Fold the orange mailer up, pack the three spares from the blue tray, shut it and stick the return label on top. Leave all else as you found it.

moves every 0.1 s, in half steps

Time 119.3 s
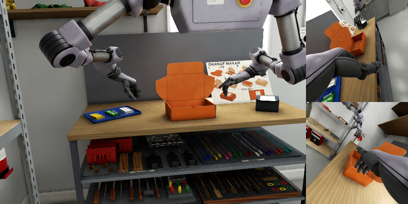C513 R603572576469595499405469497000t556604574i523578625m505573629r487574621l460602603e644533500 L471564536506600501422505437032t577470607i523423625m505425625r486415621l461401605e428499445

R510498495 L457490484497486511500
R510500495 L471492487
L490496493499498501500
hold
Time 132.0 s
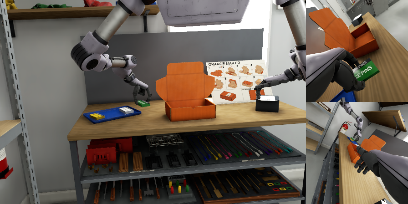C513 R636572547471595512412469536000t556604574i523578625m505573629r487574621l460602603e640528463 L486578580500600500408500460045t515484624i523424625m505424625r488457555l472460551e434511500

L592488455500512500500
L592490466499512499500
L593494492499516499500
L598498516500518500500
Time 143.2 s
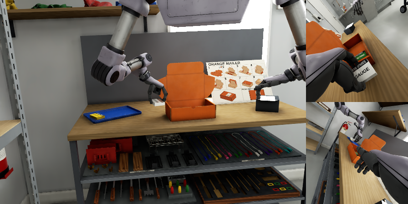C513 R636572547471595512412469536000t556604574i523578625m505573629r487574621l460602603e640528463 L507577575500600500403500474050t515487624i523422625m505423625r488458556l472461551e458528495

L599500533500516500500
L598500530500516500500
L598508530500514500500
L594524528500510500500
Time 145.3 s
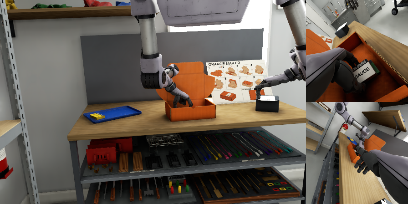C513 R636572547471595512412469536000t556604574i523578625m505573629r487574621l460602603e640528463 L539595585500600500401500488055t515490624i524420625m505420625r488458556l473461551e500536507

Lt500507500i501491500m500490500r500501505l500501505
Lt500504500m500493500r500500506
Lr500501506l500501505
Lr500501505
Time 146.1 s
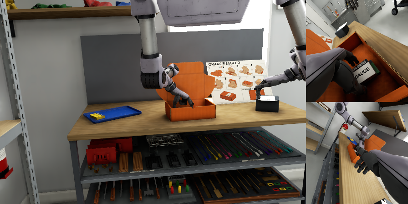C513 R636572547471595512412469536000t556604574i523578625m505573629r487574621l460602603e640528463 L539594585500600500401500488071t515497624i524411625m505410625r489460566l473462559e500536507

L491424497
L470420491
L440436482500496500500
L414462474499488499500
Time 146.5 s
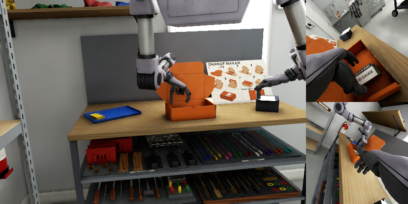C513 R636572547471595512412469536000t556604574i523578625m505573629r487574621l460602603e640528463 L532579584500600501401500486071t515497624i524411625m505410625r489460566l473462559e493536504

L399486468497480500500
L392496466499476501500
L393500468500476500500
L396500468499476499500
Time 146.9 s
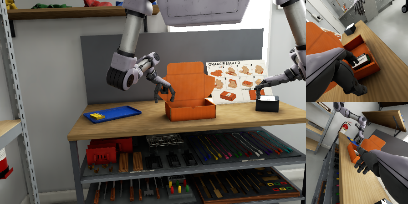C513 R636572547471595512412469536000t556604574i523578625m505573629r487574621l460602603e640528463 L510577577499600500404499471071t515497624i524411625m505410625r489460566l473462559e464530495

L395498478499478499500
L395496503500482500500
L399494528501486499500
L396494540500488500500
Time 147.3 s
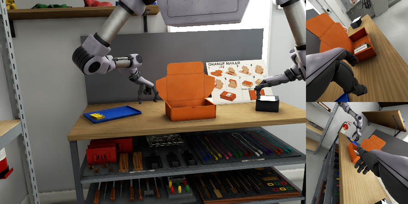C513 R636572547471595512412469536000t556604574i523578625m505573629r487574621l460602603e640528463 L488576576500600500409500458071t515497624i524411625m505410625r489460566l473462559e434511496

L396494540500490500500
L398494538500490500500
L396494540501488501500
L396494540501488501500
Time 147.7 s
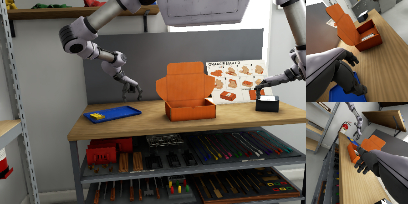C513 R636572547471595512412469536000t556604574i523578625m505573629r487574621l460602603e640528463 L466575585500600500413500450071t515497624i524411625m505410625r489460566l473462559e421491505

L395494538500488500500
L398494538500488500500
L396494540500488500500
L399494537500490500500
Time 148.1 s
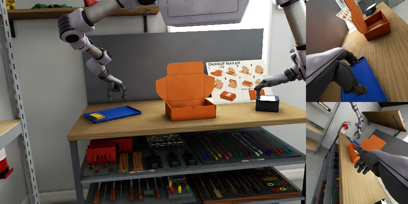C513 R636572547471595512412469536000t556604574i523578625m505573629r487574621l460602603e640528463 L444573593500600500418500443071t515497624i524411625m505410625r489460566l473462559e418483513

L398494538499490501500
L398494538499488501500
L401494538500488500500
L398494538501490501500
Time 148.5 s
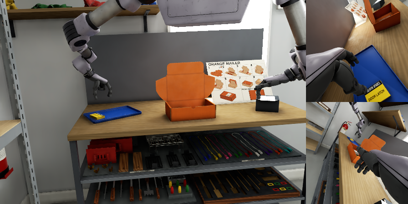C513 R636572547471595512412469536000t556604574i523578625m505573629r487574621l460602603e640528463 L425572601500600500422500437071t515497624i524411625m505410625r489460566l473462559e423488520

L412496532500490503500
L454500517499494501500
hold
hold
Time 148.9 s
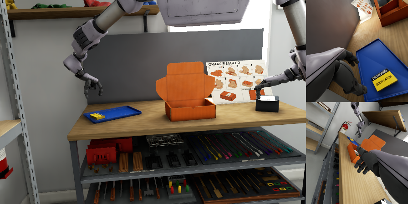C513 R636572547471595512412469536000t556604574i523578625m505573629r487574621l460602603e640528463 L410571606501600500426501433071t515497624i524411625m505410625r489460566l473462559e429492529

hold
hold
hold
R500498500 L500498500
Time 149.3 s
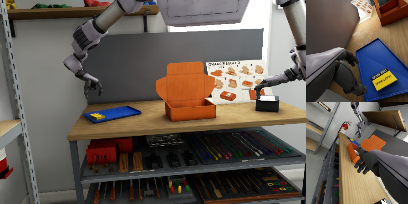C513 R636572547471595512412469536000t556604574i523578625m505573629r487574621l460602603e640528463 L410571606500600500426500433071t515497624i524411625m505410625r489460566l473462559e429492529

Re506510497 Le490502493
Re508520494 Le484506488
Re511524494 Le481508485
R500500500e510520495 L500500500e483506489
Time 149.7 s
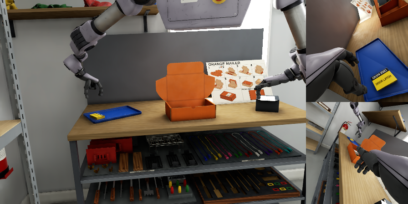C513 R636572547471595512412469536000t556604574i523578625m505573629r487574621l460602603e642531462 L410571606500600500426500433071t515497624i524411625m505410625r489460566l473462559e426493527

R500502500e506516497 Le490504493
hold
hold
hold
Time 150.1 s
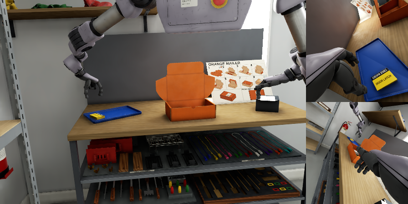C513 R636572547471595512412469536000t556604574i523578625m505573629r487574621l460602603e643533461 L410571606500600500426500433071t515497624i524411625m505410625r489460566l473462559e425493526

hold
R500500500
Lt500498500i500502500m500502500
L499500501t500497500i500503500
L501508496t500492500i500505500m500504500r500500499l500500498
L512538476t500499500i500501500m500501500r500500501l500501500
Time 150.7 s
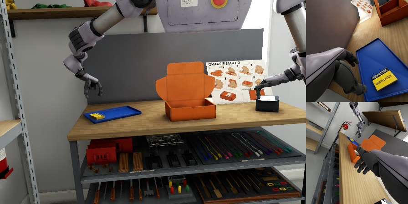C513 R636572547471595512412469536000t556604574i523578625m505573629r487574621l460602603e643533461 L410572606500600500426500433065t515493624i524414625m505412625r489460565l473462559e425493526

L524566457i500499500l500500501
L528578450500502500500r500500501l500500501
R500500500 L523572458
L511564477
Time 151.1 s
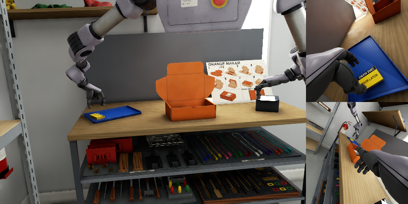C513 R636572547471595512412469536000t556604574i523578625m505573629r487574621l460602603e643533461 L415586597500600500425500434066t515494624i524413625m505413625r489460566l473462560e425499520

L503554494
L500550503
L501546501
L503528500
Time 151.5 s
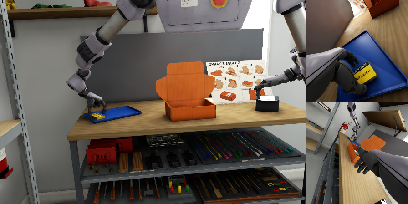C513 R636572547471595512412469536000t556604574i523578625m505573629r487574621l460602603e643533462 L416598596500600500425500434066t515494624i524413625m505413625r489460566l473462559e434507526

hold
hold
hold
Lt500498500i500503500m500502500
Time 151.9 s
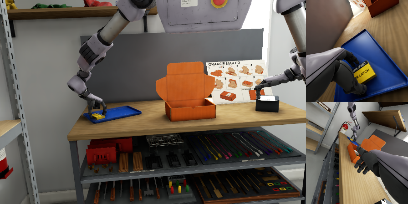C513 R636572547471595512412469536000t556604574i523578625m505573629r487574621l460602603e643533462 L416599596500600500425500434066t515494624i524413625m505413625r489460566l473462559e435508527

Lt500495500i499506500m500505500
hold
Lt500495500i499505500m500505500
Lt500496500i500505500m500505500
